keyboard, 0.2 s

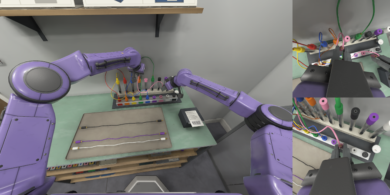R 126 460 536, -36 79 49, 79 -2 62, 13. L -45 372 585, 13 81 57, 96 4 -27, 13. Base. Head 0 46. Camera 620, 0 72 70, 100 0 0

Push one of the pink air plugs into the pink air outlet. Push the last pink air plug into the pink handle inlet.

R> a1 f21 w5 x13 L> d20 f11 w25 i1 q1 l2 x13
